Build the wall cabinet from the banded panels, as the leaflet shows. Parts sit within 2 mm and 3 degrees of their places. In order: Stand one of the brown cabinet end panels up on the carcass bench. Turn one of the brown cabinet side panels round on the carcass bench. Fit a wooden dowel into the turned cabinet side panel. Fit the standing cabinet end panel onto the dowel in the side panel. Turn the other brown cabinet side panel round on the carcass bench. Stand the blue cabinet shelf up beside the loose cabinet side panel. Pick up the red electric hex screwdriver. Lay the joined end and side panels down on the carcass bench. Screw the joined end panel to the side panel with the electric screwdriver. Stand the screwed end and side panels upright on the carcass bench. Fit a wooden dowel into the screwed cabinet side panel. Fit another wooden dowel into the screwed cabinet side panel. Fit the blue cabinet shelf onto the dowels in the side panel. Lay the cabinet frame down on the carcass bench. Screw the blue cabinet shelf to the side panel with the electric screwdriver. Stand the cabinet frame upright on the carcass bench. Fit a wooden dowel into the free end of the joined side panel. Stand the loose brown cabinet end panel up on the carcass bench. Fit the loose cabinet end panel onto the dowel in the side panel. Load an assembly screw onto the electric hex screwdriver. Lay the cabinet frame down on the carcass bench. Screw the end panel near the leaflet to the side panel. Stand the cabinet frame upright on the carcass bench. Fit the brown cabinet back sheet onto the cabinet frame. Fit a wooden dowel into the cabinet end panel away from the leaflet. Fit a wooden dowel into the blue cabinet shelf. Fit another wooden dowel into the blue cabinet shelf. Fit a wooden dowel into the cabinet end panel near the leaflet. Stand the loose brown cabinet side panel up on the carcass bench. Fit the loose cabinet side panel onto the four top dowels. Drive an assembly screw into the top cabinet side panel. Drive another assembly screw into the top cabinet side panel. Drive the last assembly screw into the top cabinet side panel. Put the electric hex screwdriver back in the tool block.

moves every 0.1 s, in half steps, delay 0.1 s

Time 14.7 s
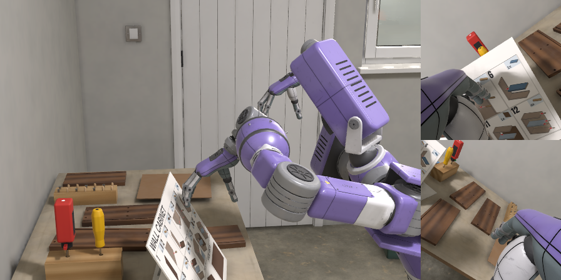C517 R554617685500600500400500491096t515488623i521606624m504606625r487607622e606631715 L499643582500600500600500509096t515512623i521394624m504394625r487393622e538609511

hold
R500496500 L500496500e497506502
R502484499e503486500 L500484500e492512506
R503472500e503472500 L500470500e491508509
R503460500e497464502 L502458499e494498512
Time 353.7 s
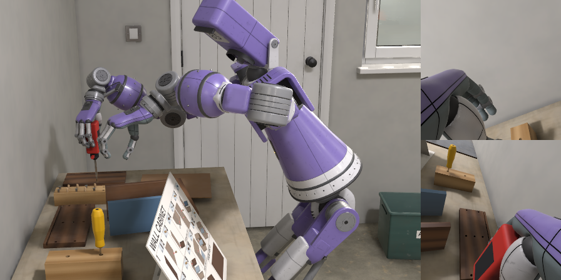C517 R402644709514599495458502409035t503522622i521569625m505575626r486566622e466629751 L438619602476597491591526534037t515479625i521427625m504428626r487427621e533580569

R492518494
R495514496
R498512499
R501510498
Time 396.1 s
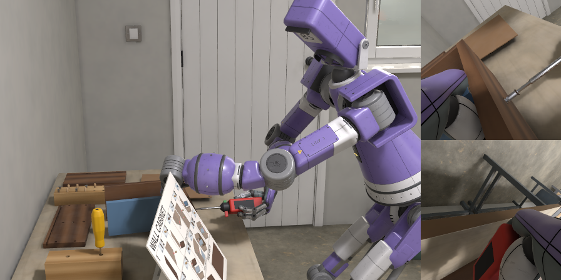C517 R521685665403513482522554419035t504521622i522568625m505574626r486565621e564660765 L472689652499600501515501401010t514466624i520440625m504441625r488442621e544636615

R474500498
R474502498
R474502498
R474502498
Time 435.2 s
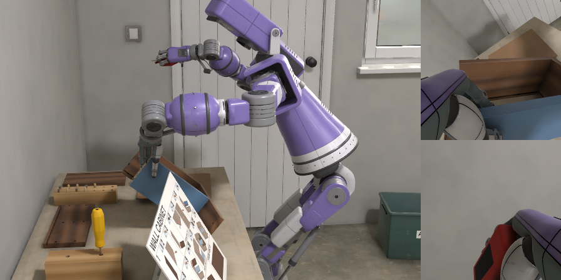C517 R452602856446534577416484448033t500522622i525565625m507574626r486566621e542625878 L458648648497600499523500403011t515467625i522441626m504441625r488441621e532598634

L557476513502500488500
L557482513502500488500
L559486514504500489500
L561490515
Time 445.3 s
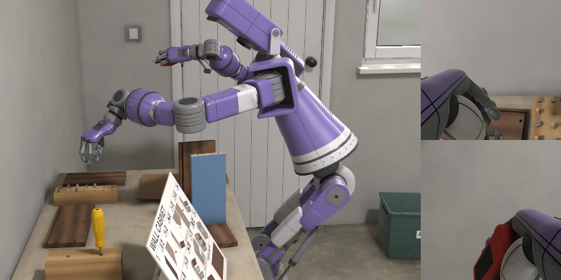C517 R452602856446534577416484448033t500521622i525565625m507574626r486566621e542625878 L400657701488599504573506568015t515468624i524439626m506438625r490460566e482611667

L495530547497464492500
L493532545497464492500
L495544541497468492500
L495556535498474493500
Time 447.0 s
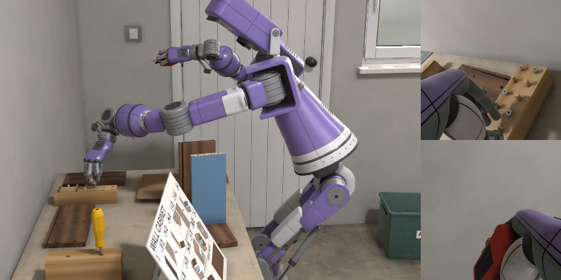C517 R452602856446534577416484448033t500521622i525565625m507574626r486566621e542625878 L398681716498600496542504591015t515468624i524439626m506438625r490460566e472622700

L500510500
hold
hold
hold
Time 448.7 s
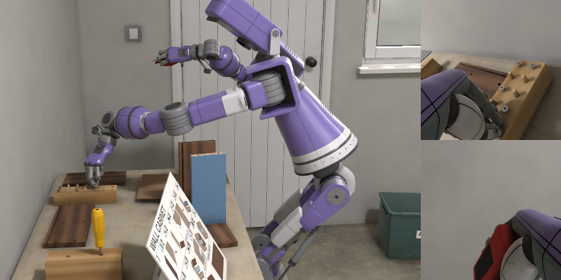C517 R452602856446534577416484448033t500521622i525565625m507574626r486566621e542625878 L398684716498600496542504591000t515460625i524448625m506446625r490460562e472623700

Rt515550477i495473488 L500486500
L501484498
L501484498
L501484498
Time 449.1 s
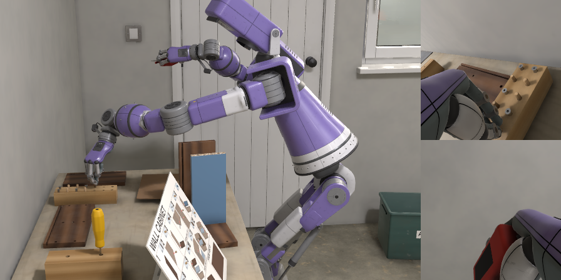C517 R452602856446534577416484448033t501521622i524566625m507574626r486566621e542625878 L398681716498600496542504591000t515460625i524448625m506446625r490459561e472622700

L500484500
hold
L500498500
hold
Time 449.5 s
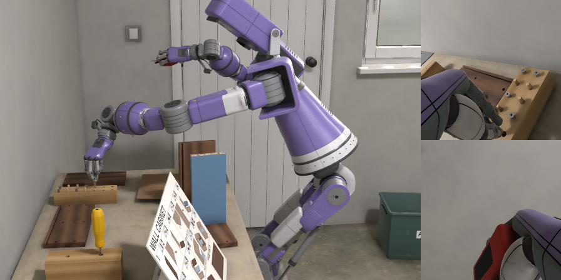C517 R452602856446534577416484448034t501521622i524566625m507574626r486566621e542625878 L398679716498600496542504591000t515460625i524448625m506446625r490459561e472620699

hold
L503478499
L507454492503504499500
L524444466511512500500
L545442440517520500500
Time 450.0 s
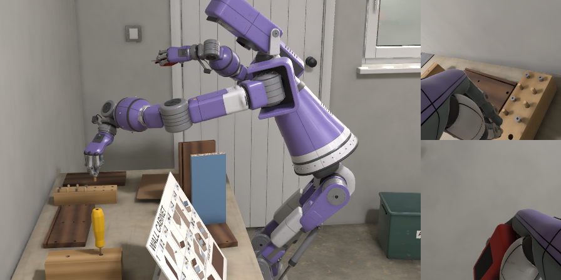C517 R452602856446534577416484448034t501521622i524566625m507574626r486566621e542625878 L399672715498600498544502590000t515460625i524448625m506446625r490459561e472618696

L557446424521524502500e555474356
L562452423522526500500
L564454422522528500500
L565454420522528500500
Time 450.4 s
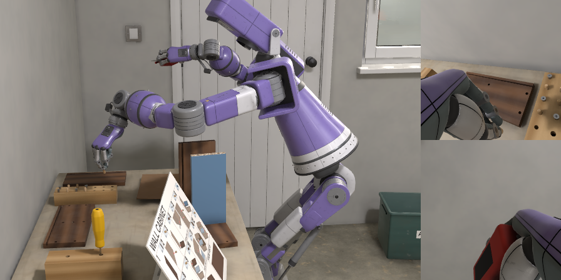C517 R452602856446534577416484448034t501521622i524566625m507574626r486566621e542625878 L412661700498599513560490580000t515460625i524448625m506446625r490459561e483613667

L564454418523528500500
L561454419524530499500
L561454421524528499500
Rt513550477 L563452419523528500500
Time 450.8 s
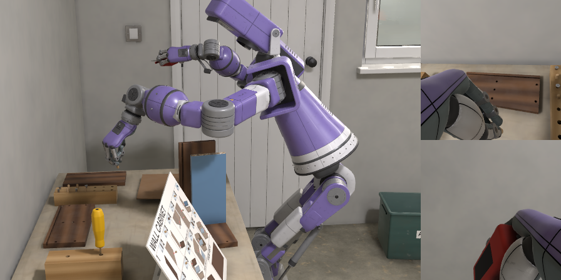C517 R452602856446534577416484448034t501521622i524566625m507574626r486566621e542625878 L426651683503595530575479562000t515460625i524448625m506446625r490459561e504608645

L563454419523528500500
L561454421523528500500
L561456419522528500500
L563458421521528502500
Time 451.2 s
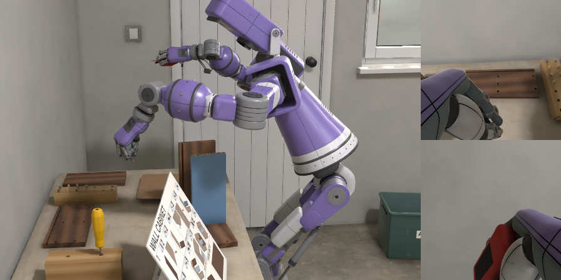C517 R452602856446534577416484448033t501521622i524566625m507574626r486566621e542625878 L440640666510589544586470541000t515460625i524448625m506446625r490459561e527600635

L566470423516526502500e570484491
L573488423507524503500e564488495
L577514433496518505500e574486498
L580536443486510508500e583486502
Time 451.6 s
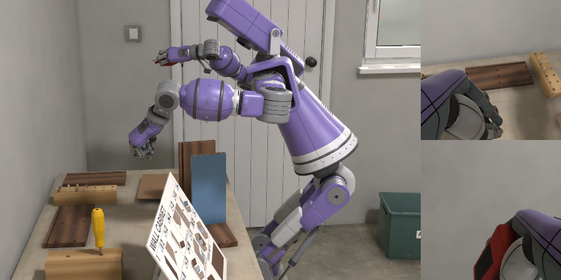C517 R452602856446534577416484448033t501521622i524566625m507574626r486566621e542625878 L455635649516585549593470521000t515460625i524448625m506446625r490459561e543595633

L576554454479506509500
L571564461475502510500
L572570464473500509500
L572570464472500511500
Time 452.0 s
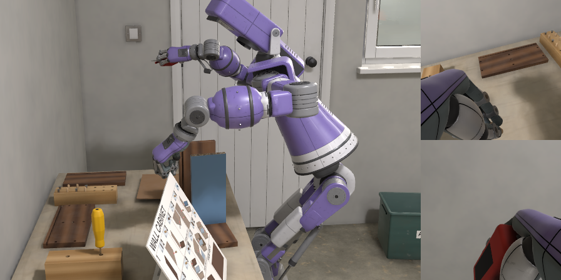C517 R452602856446534577416484448033t501521622i524566625m507574626r486566621e542625878 L472648638511593534595480522000t515460625i524448625m506446625r490459561e561592635

L572570463472500511500
L571570465472498511500e563496525
L571572465472498511500
L569574465474500511500
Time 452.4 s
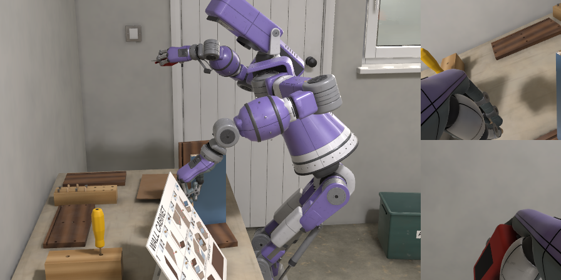C517 R452602856446534577416484448033t501521622i524566625m507574626r486566621e542625878 L487664630503599514596494526000t515460625i524448625m506446625r490459561e577589640

L555574474479500509500
L537572482485500505500e523534507
L516560491493500502500e506544500
L506544496e499532497
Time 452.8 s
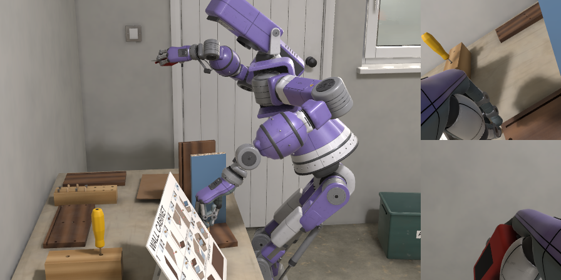C517 R452601856446534577416484448033t501521622i524566625m507574626r486566621e543625878 L498680624497600500596503526000t515460625i524448625m506446625r490459561e585593643

L500522500e499516497
Le499502497
hold
L501500498
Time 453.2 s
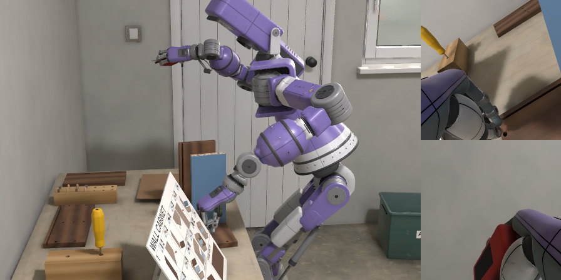C517 R452601856446534577416484448033t501521622i524566625m507574626r486566621e542625878 L498685624497600500596503526000t515460625i524448625m506446625r490459561e584597642

hold
L499504497503500497500
L497510497509500493500
L497512497509500493500
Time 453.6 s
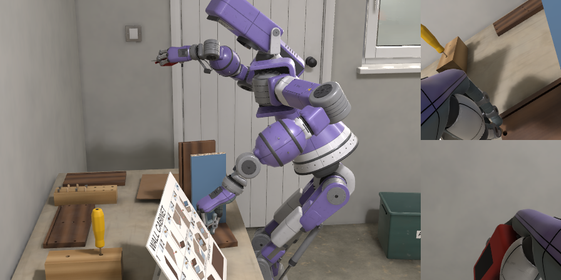C517 R452602856446534577416484448033t501521622i524566625m507574626r486566621e543625878 L498685624499600502596501526000t515460625i524448625m506446625r490459561e583596642

L499512497507500494500
L501510498
L500510500
hold
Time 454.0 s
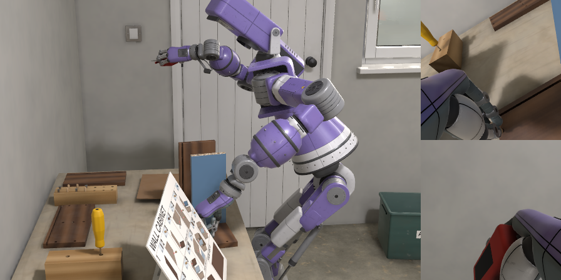C517 R452602856446534577416484448033t501521622i524566625m507574626r486566621e543625878 L498688623502600506596496526000t515460625i524448625m506446625r490459561e577593639

hold
hold
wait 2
L500502500
L500504500
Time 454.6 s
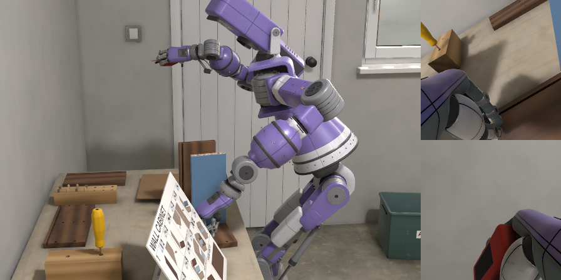C517 R452602856446534577416484448033t501521622i524566625m507574626r486566621e543625878 L498688624502600506596496526000t516460625i524448625m506446625r490459561e577594639

L500506500
hold
L500504500
hold
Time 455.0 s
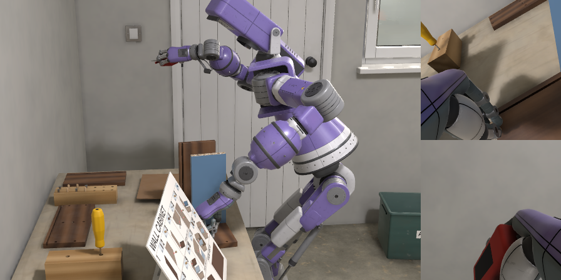C517 R452602856446534577416484448033t501521622i524566625m507574626r486566621e543625878 L498689624502600506596496526000t516460625i523449625m506447625r490459561e577594639

hold
L500500500
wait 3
Li500502500
Lt500499499i500498500m500499500r500500501
Lt500505499i501493500m500494500r500501504
Lt499507500i500490500m500492500r500501505
Lt499507500i500491500m500493500
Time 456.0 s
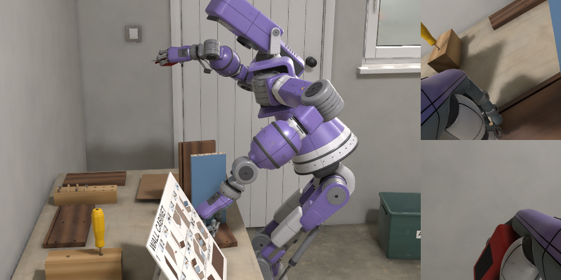C517 R452602856446534577416484448033t501521622i524566625m507574626r486566621e543625878 L498689624502600506596496526003t516462624i524445625m506443625r490460564e577594639

Li500496500r500500501
Li500499500
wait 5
L501500498
L501500496
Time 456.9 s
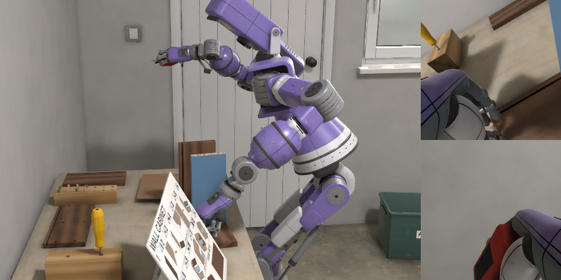C517 R452602856446534577416484448033t501521622i524566625m507574626r486566621e543625878 L497689624502600506596496526015t515468624i524439625m506438625r490460566e577594639

hold
hold
L499488502
L497478503
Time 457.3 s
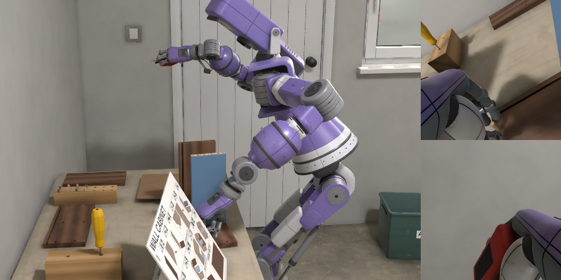C517 R452602856446534577416484448033t501521622i524566625m507574626r486566621e543625878 L498689623502600506596496526015t515468624i524439625m506438625r490460566e577594639

L487480501
L475490497
L481504495
L491514496
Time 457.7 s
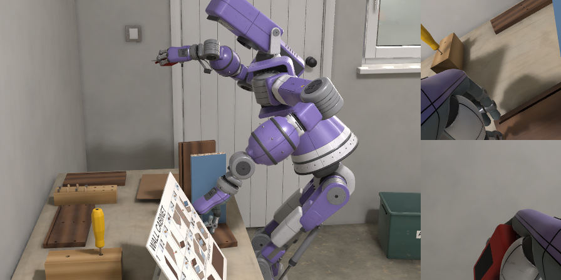C517 R452602856446534577416484448033t501521622i524566625m507574626r486566621e543625878 L495685623502600506596496526015t515468624i524439625m506438625r490460566e576593639

L498518499m500501500
L500520500
L500524500t501499500
L501528498
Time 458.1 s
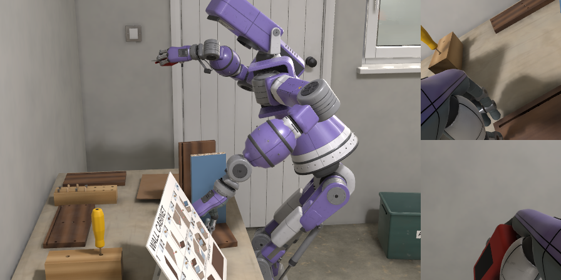C517 R453602856446534577416484448033t501521622i524566625m507574626r486566621e543625878 L493687623502600506596496526015t514469624i524439625m506439625r490460566e574594638

hold
L503522499t502497501
hold
hold
L501504498t503502501i500496500m500495500e506506502
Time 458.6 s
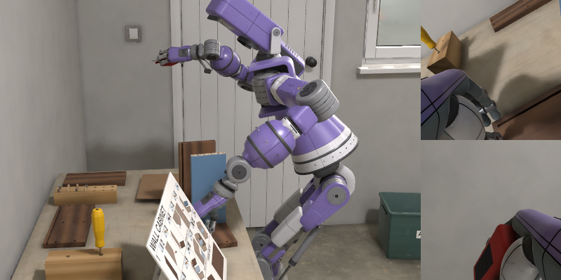C517 R453602857446534577416484448033t501521622i524566625m507574626r486566621e543625878 L493688623503600506596496527015t514469624i524439625m506439625r490460566e573594637

L500482500t503509501i500490500m500490500e515496506
L497458503t503518500i500486500m500485500e522486509
L493440506500502500500t500520499i500483500m500483500e520478510
L472436517504512501500t499518499i500483500m500483500e501484503
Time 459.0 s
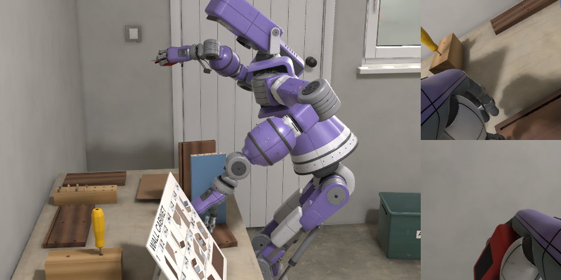C517 R452601856446534577416484448033t501521622i524566625m507574626r486566621e543625878 L493684623503600506596496526033t517477625i524429625m506429625r490460566e575593638

L447440527506524502500t498516499i500483500m500483500e483500494
L429444533508530501500t499516500i500483500m500483500e469516486
L424446537510532502500t500517499i499487500m500483500
L423446539509532504500t500513499i499491500m500487500
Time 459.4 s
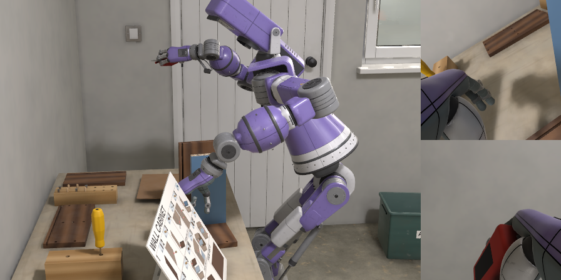C517 R452602856446534577416484448033t501521622i524566625m507574626r486566621e543625878 L483670629503600509599496511078t515499624i524406626m506407625r490460566e573592637

L423448539507532503500i500493499
L429452535507530503500
L434456532507528503500
L452466524506520502500
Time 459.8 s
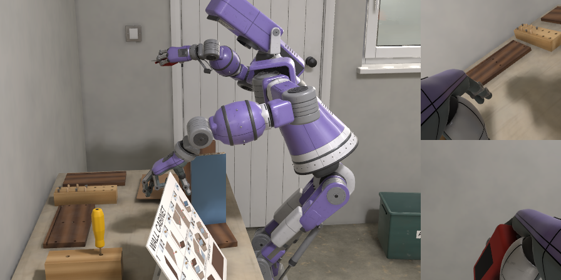C517 R452602856446534577416484448033t501521622i524566625m507574626r486566621e543625878 L466659637504599515599498487096t515512623i524395625m506394625r490460566e560596634

L468476516504514501500
L484490507
hold
hold
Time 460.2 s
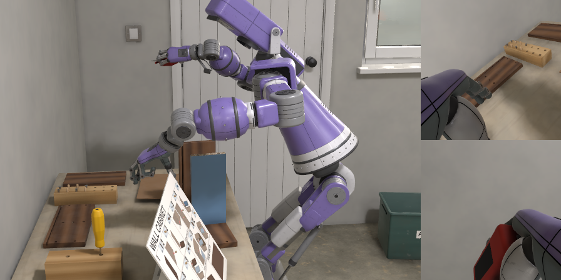C517 R452602856446534577416484448033t501521622i524566625m507574626r486566621e543625878 L458653641505598517597499475096t515512623i524395624m506394625r490460566e552598633

hold
hold
B500500499
B500503493
B500509480
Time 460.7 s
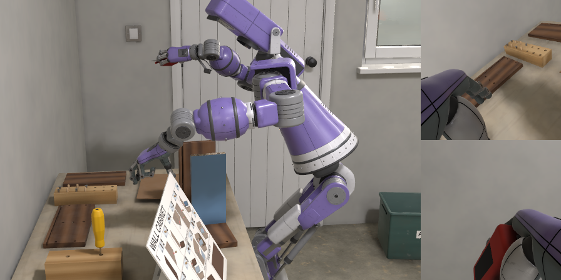C517 R453602856446534577416484448033t501521622i524566625m507574626r486566621e543625878 L458653642505598517597499475096t515512623i524395624m506394625r490460566e552598633

B501516466
L499502496 B502522454
B502526443
B502530434
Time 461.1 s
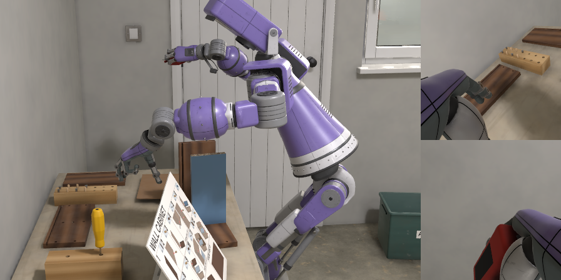C517 R463602862455534583411484458033t501521622i524566625m507574626r486566621e553625874 L444653648507598516593499465096t515512623i524395624m506394625r490460566e539598629

B503532430
B503533427
B503531430
B503530434
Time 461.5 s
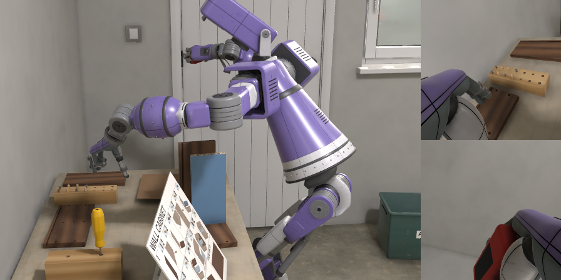C517 R485602869474534590404484478033t501521622i524566625m507574626r486566621e575625862 L420653665510598514584499445096t515512623i524395624m506394625r490460566e509598626

R502500502 B502527440
B501523449
B501517462
B501511475
